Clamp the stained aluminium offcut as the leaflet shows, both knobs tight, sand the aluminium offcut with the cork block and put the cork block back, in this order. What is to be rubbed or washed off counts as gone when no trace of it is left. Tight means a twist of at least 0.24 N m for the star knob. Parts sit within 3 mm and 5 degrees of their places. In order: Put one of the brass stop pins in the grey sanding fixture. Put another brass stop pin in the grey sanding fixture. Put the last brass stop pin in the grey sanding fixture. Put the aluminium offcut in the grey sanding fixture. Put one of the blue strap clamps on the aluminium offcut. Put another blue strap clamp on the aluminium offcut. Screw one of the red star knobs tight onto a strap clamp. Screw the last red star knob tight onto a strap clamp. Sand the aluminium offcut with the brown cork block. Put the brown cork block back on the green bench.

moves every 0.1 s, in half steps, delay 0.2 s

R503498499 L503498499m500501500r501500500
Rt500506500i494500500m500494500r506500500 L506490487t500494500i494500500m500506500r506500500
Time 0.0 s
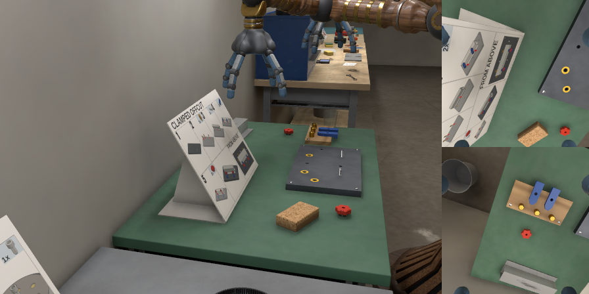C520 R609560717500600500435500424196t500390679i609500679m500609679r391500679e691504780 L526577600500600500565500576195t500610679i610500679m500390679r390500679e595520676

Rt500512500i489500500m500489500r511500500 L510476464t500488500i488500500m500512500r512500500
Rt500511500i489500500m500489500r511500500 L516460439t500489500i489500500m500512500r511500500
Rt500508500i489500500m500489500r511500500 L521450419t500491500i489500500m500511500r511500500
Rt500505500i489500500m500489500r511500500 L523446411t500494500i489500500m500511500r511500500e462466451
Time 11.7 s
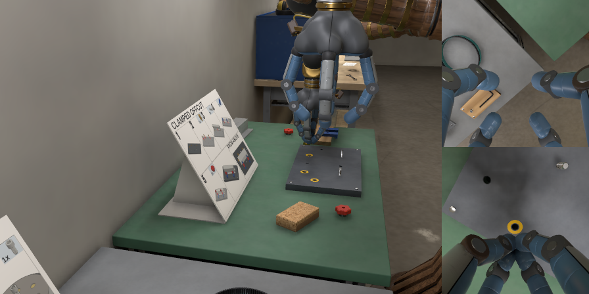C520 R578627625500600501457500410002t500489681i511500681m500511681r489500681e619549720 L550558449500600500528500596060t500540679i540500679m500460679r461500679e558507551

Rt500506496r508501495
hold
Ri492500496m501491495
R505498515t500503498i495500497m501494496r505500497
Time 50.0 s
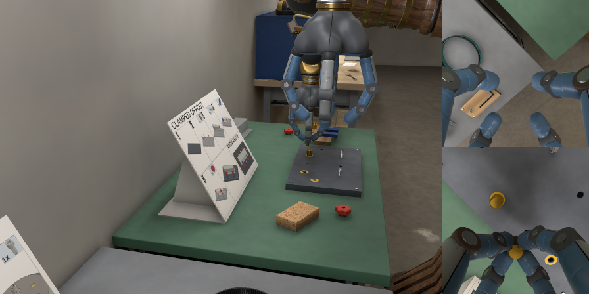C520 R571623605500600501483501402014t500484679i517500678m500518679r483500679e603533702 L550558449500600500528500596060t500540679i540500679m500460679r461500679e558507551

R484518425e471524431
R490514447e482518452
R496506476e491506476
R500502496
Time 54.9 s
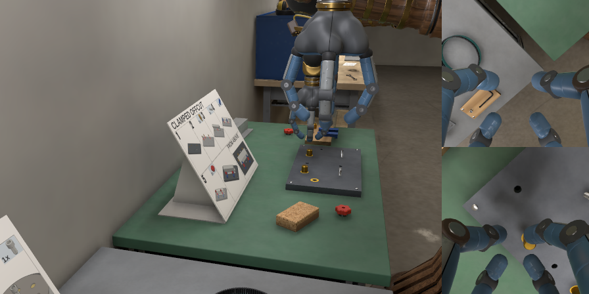C520 R580627639499600500482500402036t500472679i527500679m500528679r472500679e628532732 L550558449500600500528500596060t500540679i540500679m500460679r461500679e558507551

R529500604e581484556
R527500603e581486549
R526498604e584482546
R529500604e585482542
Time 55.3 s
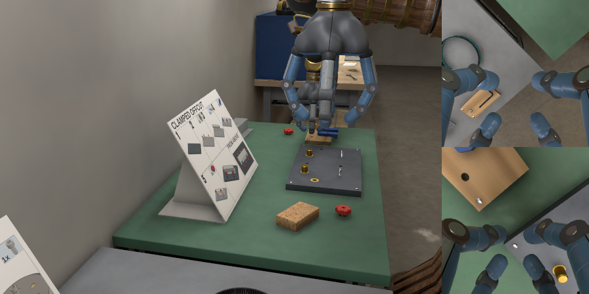C520 R586627662499600500482500402036t500472679i527500679m500528679r472500679e648528745 L550558450500600500528500596060t500540679i540500679m500460679r461500679e558506551

R527498603e583486536
R527498603e582486531
R527500603e579486524
R525498602e575486519
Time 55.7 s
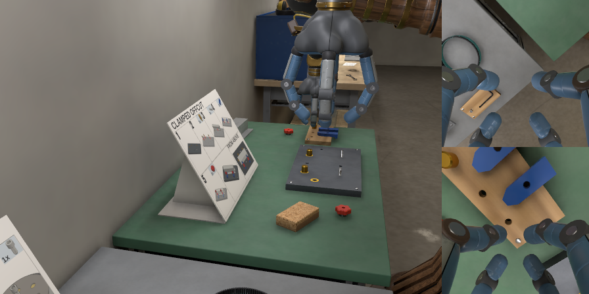C520 R592627684500600500482500402036t500472679i527500679m500528679r472500679e668524753 L550558450500600500528500596060t500540679i540500679m500460679r461500679e558506551

R526498597e566484514
R521496578e552486510
R516500554
R508500526
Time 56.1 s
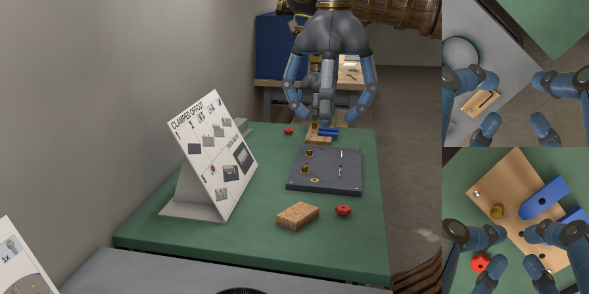C520 R598627708500600500482500402036t500472679i527500679m500528679r472500679e683520756 L550557450500600500528500596060t500540679i540500679m500460679r461500679e558506551

hold
R501498498
hold
hold
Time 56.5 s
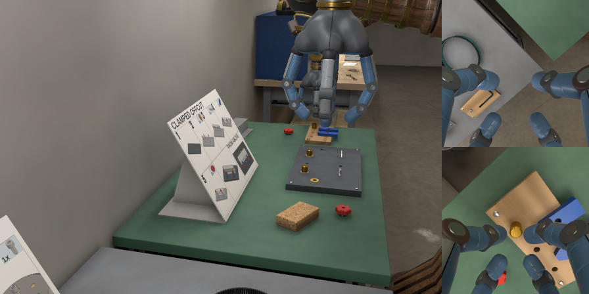C520 R598627711500600500482500402036t500472679i527500679m500528679r472500679e686520757 L550558450500600500528500596060t500540679i540500679m500460679r461500679e558507551

hold
R502498497
hold
hold
hold
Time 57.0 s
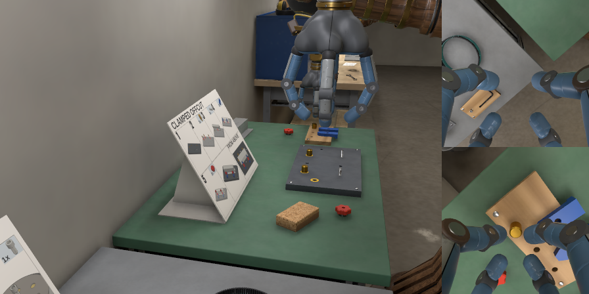C520 R599627711500600500482500402036t500472679i527500679m500528679r472500679e686520757 L550558450500600500528500596060t500540679i540500679m500460679r461500679e558507551

R501518498498500499500
R501536498
R501542498
R501538498t500503500i498500500m500497500r503500500
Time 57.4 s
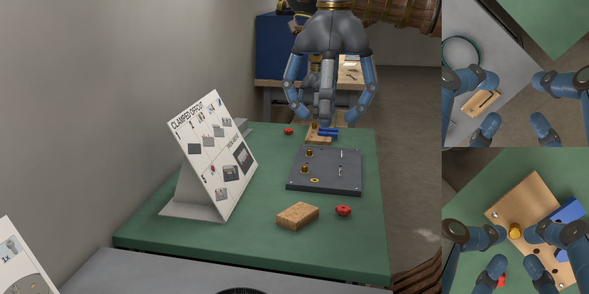C520 R599631711500600499482499402036t500472679i527500679m500528679r472500679e685523757 L550558450500600500528500596060t500540679i540500679m500460679r461500679e558507551

R501534498t500506500i496500500m500494500r505500500e483518497
R501528498r505500500e485516498 Le499506502
R501514498t500506500i495500500m500494500r505500500
Rt500506500i495500500m500494500r505500500
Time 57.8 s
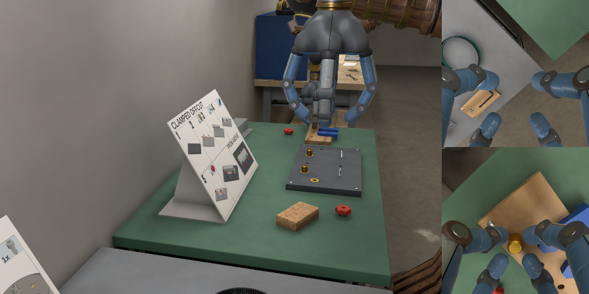C520 R598639711501600499482499402026t500478679i524500679m500523679r477500679e683528757 L550558450500600500528500596060t500540679i540500679m500460679r461500679e558507551

R503500499t500506500i495500500m500494500r505500500
Rt500506500i495500500m500494500r506500500
R501498498t500501499i495500500m500498499r506500500
Rt500500499i495500500r501500500
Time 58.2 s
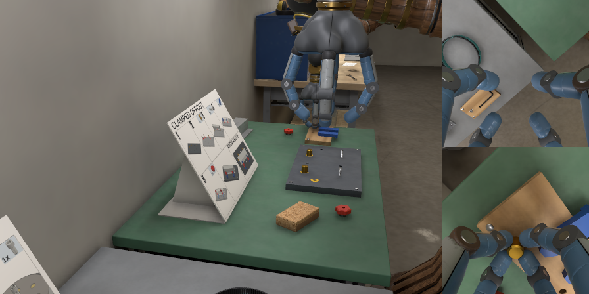C520 R598639711500600499482499402016t500483680i519500679m500519681r482500680e684528757 L550558450500600500528500596060t500540679i540500679m500460679r461500679e558507551

Rt500507496i494500496m500490495r507500496
Rt500512494i488500492m500484492r513500492
Ri488500492r514500492
hold
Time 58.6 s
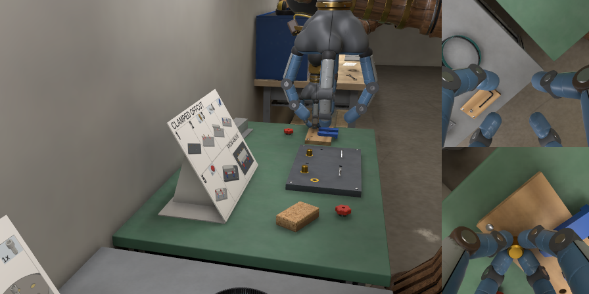C520 R598640711500600499482499402015t500483679i518500679m500518680r483500679e683528757 L550558450500600500528500596060t500540679i540500679m500460679r461500679e558507551

R501494498
R501476498
R502456497
R500452481502500501500
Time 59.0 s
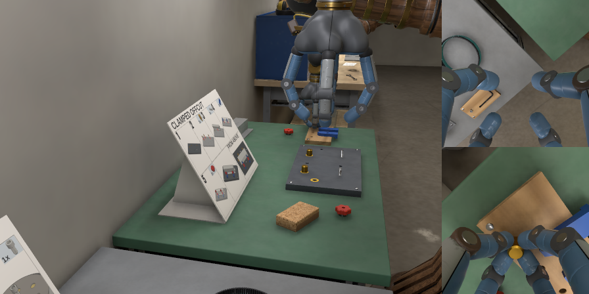C520 R598636711500600499482499402014t500484679i517500678m500517679r483500679e684527757 L550558450500600500528500596060t500540679i540500679m500460679r461500679e558507551

R496456460
R491466434t500512494i487499492m500484491r515500491e450486491
R484476411i485499491m500482490r517500490e431496486
R481486395t500514493i483499490m500480489r518500489e416508480
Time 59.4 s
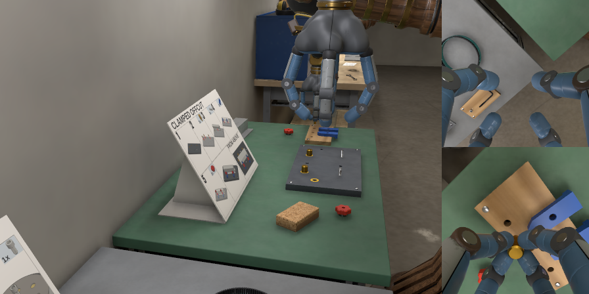C520 R597628703500600500482500402014t500484679i517500678m500517679r483500679e680523756 L550558450500600500528500596060t500540679i540500679m500460679r461500679e558506551

R482492391e409518476
R483488389e404514470
R484488390e405514464
R483488389e405516457
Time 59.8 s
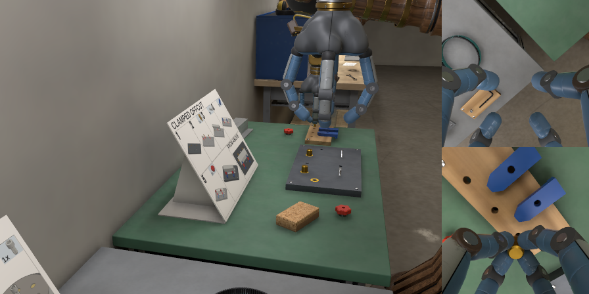C520 R592626680500600501482501402014t500484679i517500678m500517679r483500679e662524751 L550558450500600500528500596060t500540679i540500679m500460679r461500679e558507551

R483490389e405516452
R483492389e405518445
R482492391e408520440
R482490391e409514434
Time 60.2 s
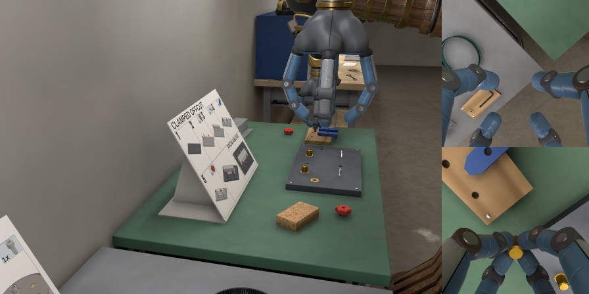C520 R588624656500600501482501402014t500484679i517500678m500517679r483500679e641527741 L550558450500600500528500596060t500540679i540500679m500460679r461500679e558507551

R482490391
R483490389
R483490392e421516418
R483490392e424506412
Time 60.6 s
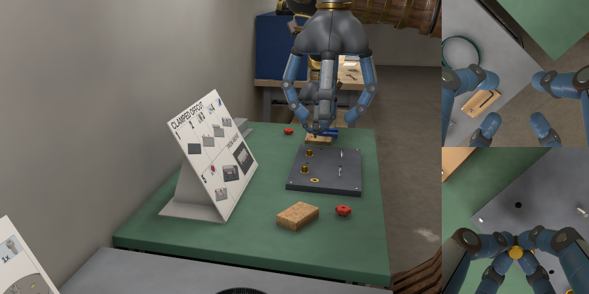C520 R583622628500600501482501402014t500484679i517500678m500517679r483500679e621530725 L550558450500600500528500596060t500540679i540500679m500460679r461500679e558507551

R483492392e432508412
R483496392e438518409
R483500392e443516405
R483506392e448516401
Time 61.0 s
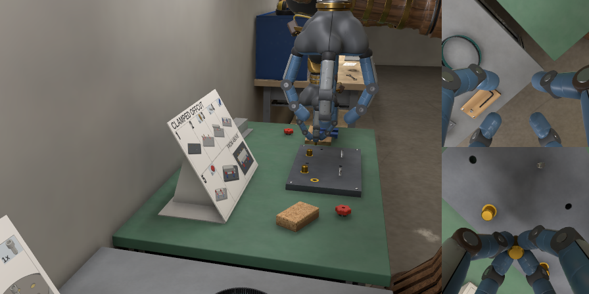C520 R578621604501600501482501402014t500484679i517500678m500517679r483500679e606532706 L550558449500600500528500596060t500540679i540500679m500460679r461500679e558507551

R482510394e454520398
R484516395e462524400
R485520400e468522401
R487518420e479520419
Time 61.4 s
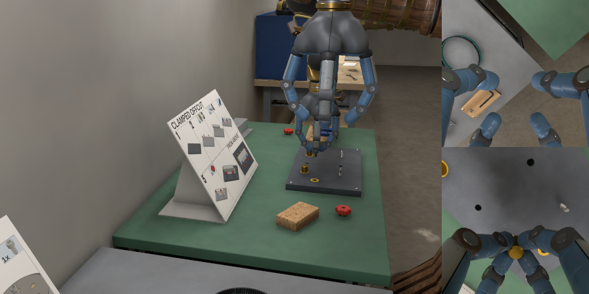C520 R574624581501600501482501402014t500484679i517500678m500517679r483500679e595535683 L550558449500600500528500596060t500540679i540500679m500460679r461500679e558507551

R492514444e487518443
R496506472e495510474
Re499502495
hold
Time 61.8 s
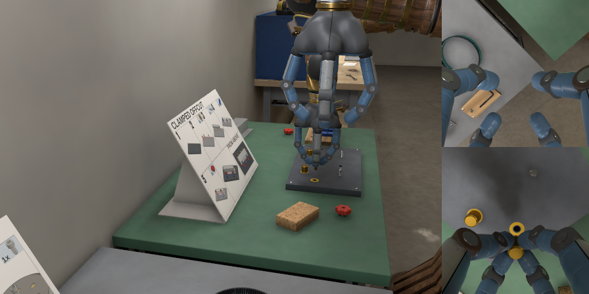C520 R572627570500600501482501402014t500484679i517500678m500517679r483500679e591538670 L550558449500600500528500596060t500540679i540500679m500460679r461500679e558507551

hold
hold
hold
R503498502
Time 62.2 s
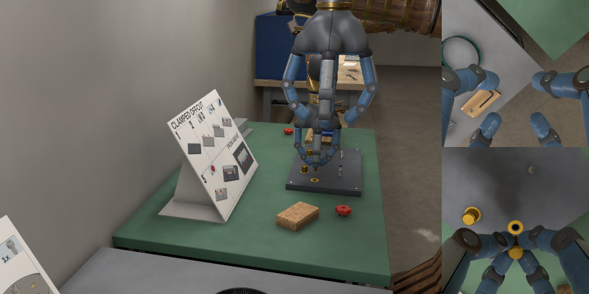C520 R572627570500600500482500402014t500484679i517500678m500517679r483500679e591538671 L550558450500600500528500596060t500540679i540500679m500460679r461500679e558507551

R502498504
R502498504
hold
hold
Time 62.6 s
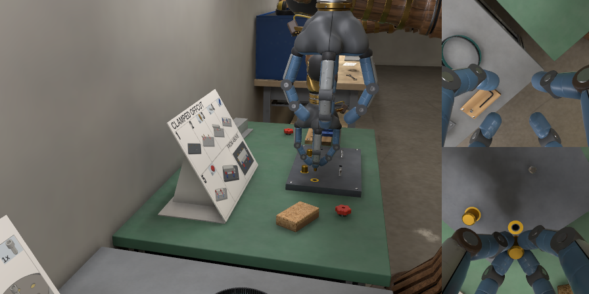C520 R572627570500600500482500402014t500484679i517500678m500517679r483500679e591538671 L550558450500600500528500596060t500540679i540500679m500460679r461500679e558507551

R503516502
R503532502
R502532501
R502520501
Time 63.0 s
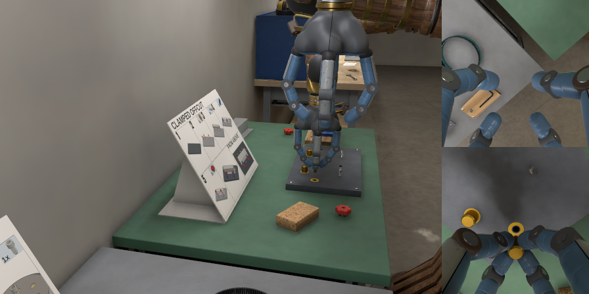C520 R572632571500600500482500402014t500484679i517500678m500517679r483500679e592540671 L550558449500600500528500596060t500540679i540500679m500460679r461500679e558507551

R502516501
R502514501
R503512502
R503512502
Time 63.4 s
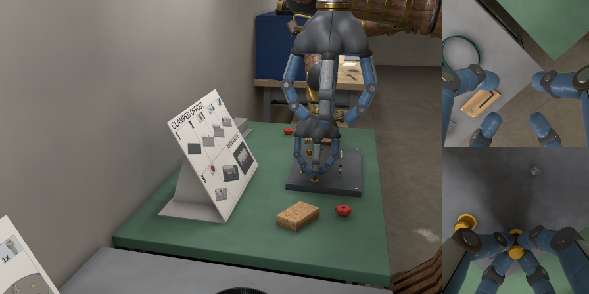C520 R572636570500600500482500402014t500484679i517500678m500517679r483500679e592543670 L550558450500600500528500596060t500540679i540500679m500460679r461500679e558507551

R502514501
R502512501
R503506502
hold
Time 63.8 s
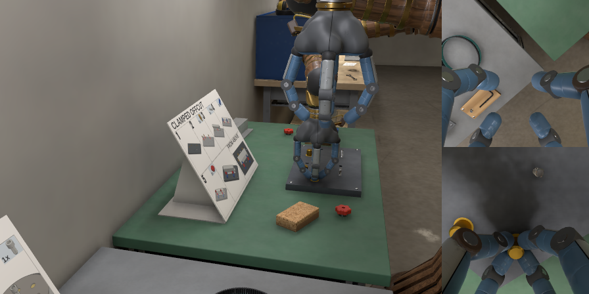C520 R572639570500600500482500402014t500484679i517500678m500517679r483500679e592545670 L550558450500600500528500596060t500540679i540500679m500460679r461500679e558507551

hold
Rt500507497i491499496m500490495r510500495
R502498501t500499500i499500500m500499500r501500500
Ri501500500m500501500r499500500
Rt500499499i501500499m500501499r498500499
Rt500499499i502500499m500502499r498500499
R503496502t500498500i502500500m500503500r497500500
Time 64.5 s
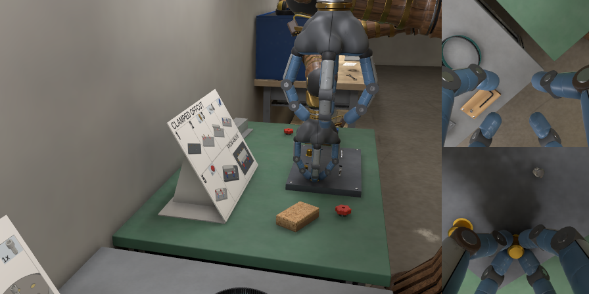C520 R572639571500600500482500402018t500482679i519500679m500519679r481500679e592545670 L550558450500600500528500596060t500540679i540500679m500460679r461500679e558507551

R503476502t500490500i509500500m500508500r492500500e497484498
R500454504t500496500i504500500m500502500r498500500e496472502
R493448519500498500500t500494499i508500500m500506499r494500500e500472516
R482454541500494500500t500492500i510500501m500509500r490500501e504472533
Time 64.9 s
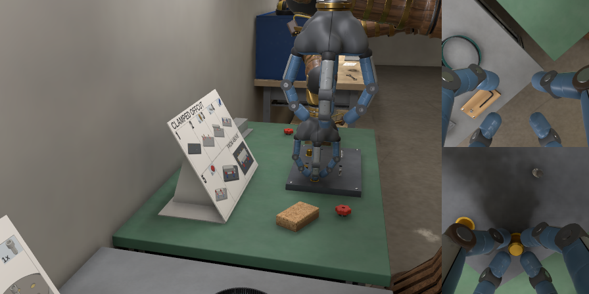C520 R572634571500600500482500402030t500475679i525500678m500524679r476500679e592542671 L550558450500600500528500596060t500540679i540500679m500460679r461500679e558507551

R470468566500490500500t500486500i515500500m500514500r485500500
R461480584501488498500t500483500i518500500m500517500r482500500
R455490594501488498500t500483500i519500500m500518500r481500500
R454494596500486500500t500483500i519500500m500519500r481500500e523488563
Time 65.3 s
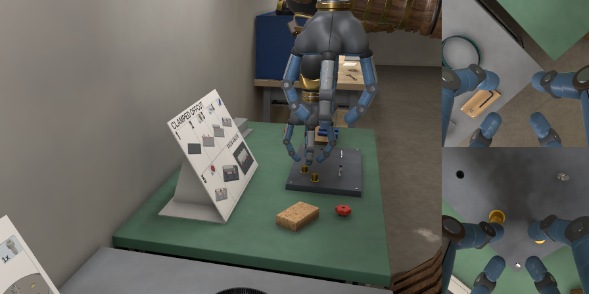C520 R565627584500600500489500401056t500462679i539500678m500537679r463500679e594537682 L550558450500600500528500596060t500540679i540500679m500460679r461500679e558507551

R457496595500486500500t500484500i517500500m500517500r483500500e523486558
R457494595500488500500i509500500m500512500e526492558
R455494594500488500500e526498553
R454494596500486500500e525494548
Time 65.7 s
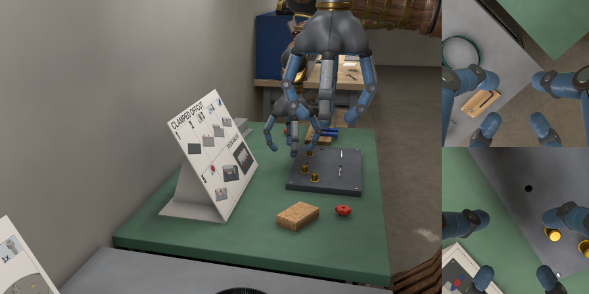C520 R555626605500600500499500400096t500442679i559500679m500557679r442500679e600534696 L550558449500600500528500596060t500540679i540500679m500460679r461500679e558507551

R455496594502486501500e524494542
R455496594502488501500e525496541
R455494594500488500500e522496534
R455494594500486500500e521496531
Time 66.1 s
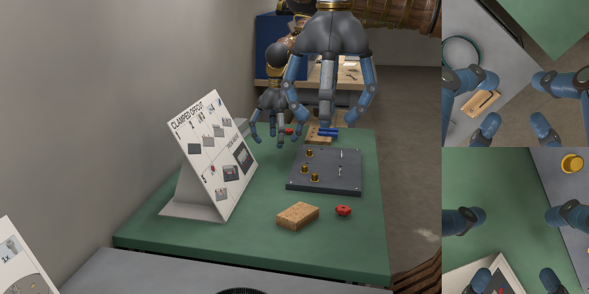C520 R544625628501600500511500401100t500440679i559500679m500560679r440500679e606533707 L550558450500600500528500596060t500540679i540500679m500460679r461500679e558507551

R456494597501486503500e518500527
R456494597501488503500e518504525
R455494594502488501500e515502518
R457496595502486501500e511500513
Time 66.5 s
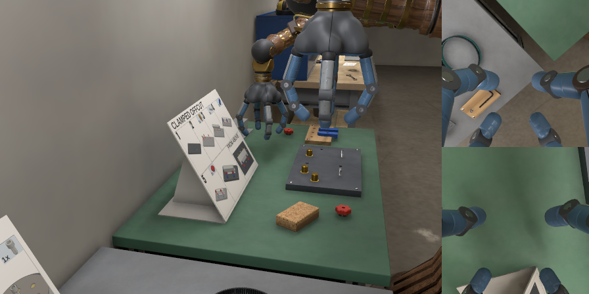C520 R533624649500600500521500402100t500440679i559500679m500560679r440500679e611532714 L550558450500600500528500596060t500540679i540500679m500460679r461500679e558507551

R455496594502486501500e510502511
R455494594502488501500e506504506
R457494595500488500500e500506500
R457494595499488502500e499506497
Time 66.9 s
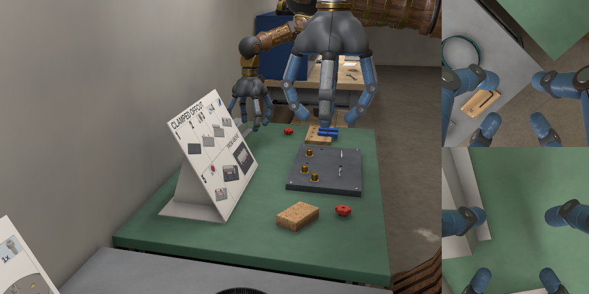C520 R524624667501600500530500405100t500440679i559500679m500560679r440500679e614532717 L550558450500600500528500596060t500540679i540500679m500460679r461500679e558507551

R456494593501486503500e490508489
R456496588503488502500e490508482
R467498571502490501500e488510481
R477494549501494503500
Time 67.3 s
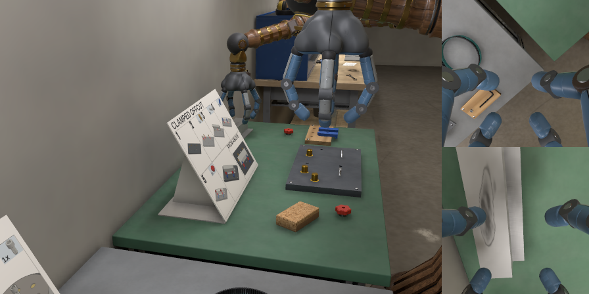C520 R513623689501600500540499408100t500440679i559500679m500560679r440500679e613533716 L550558450500600500528500596060t500540679i540500679m500460679r461500679e558507551

R490498524
hold
R503498499502498501500
hold
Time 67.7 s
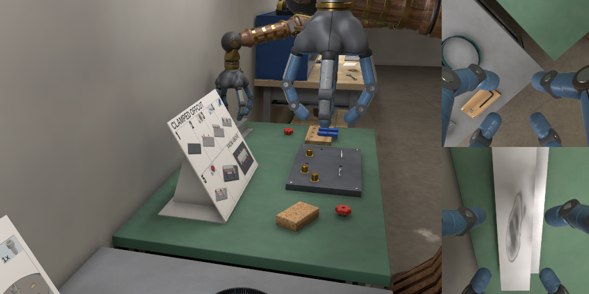C520 R511622694500600500542500409100t500440679i559500679m500560679r440500679e613533715 L550558450500600500528500596060t500540679i540500679m500460679r461500679e558507551

hold
R501516498
R501534498
R503542499500502500500
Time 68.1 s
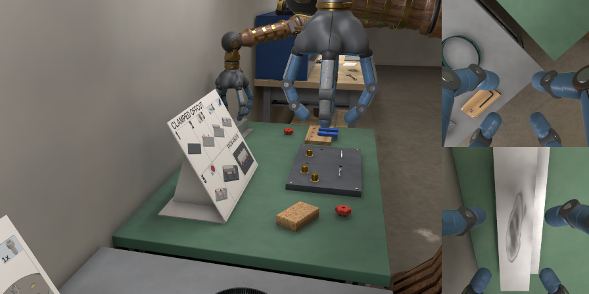C520 R511624694500600500543500410100t500440679i559500679m500560679r440500679e612534715 L550558450500600500528500596060t500540679i540500679m500460679r461500679e558507551

R502540501
R503536499
R504534498t500503500i498500500m500497500r503500500e491520483
R502530501t500505500i495500500m500495500r505500500e491516483
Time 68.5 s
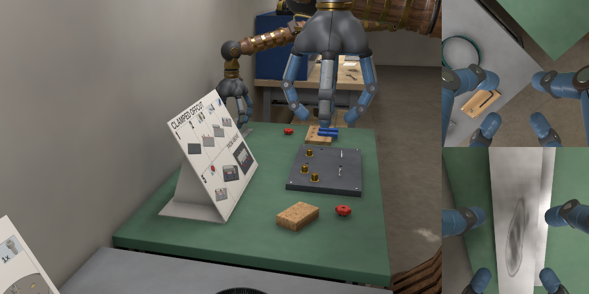C520 R511634694501600500542500409100t500440679i559500679m500560679r440500679e612540713 L550558450500600500528500596060t500540679i540500679m500460679r461500679e558507551

R502526501t500505500
R504516500t500505500i495500500m500495500r505500500
Rt500505500i495500500m500495500r505500500
Rt500505500m500495500r505500500
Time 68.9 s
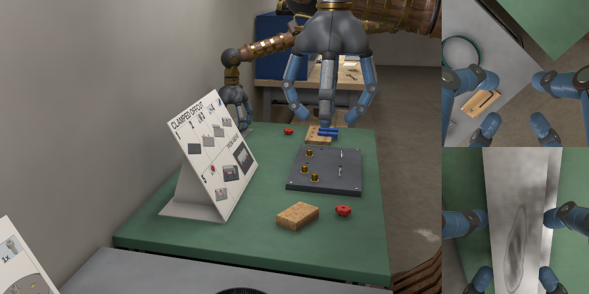C520 R511639694500600500542500409088t500447679i554500679m500554679r446500679e611542712 L550558450500600500528500596060t500540679i540500679m500460679r461500679e558507551

Rt500505500i496500500m500495500r505500500
Rt500500499i496500500m500499500r505500500
Rt500501500i500499500m500499500r501500500
Rt500513496i484499495m499482495r516501495
Rt500525491i468499487m499466487r532501487
Rt500533485i456499479m499456478r543501478
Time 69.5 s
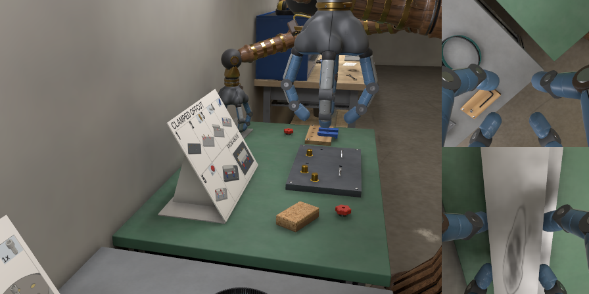C520 R511639694500600500542500409080t500450679i550500678m501550679r451499679e611542712 L550558450500600500528500596060t500540679i540500679m500460679r461500679e558507551

Rt500531486i460496481m495460480r538504481
Ri462490482m490465482r532510484
Rt500526488i465484483m488467484r530515486
R503492499i466482482m487467483r530516485
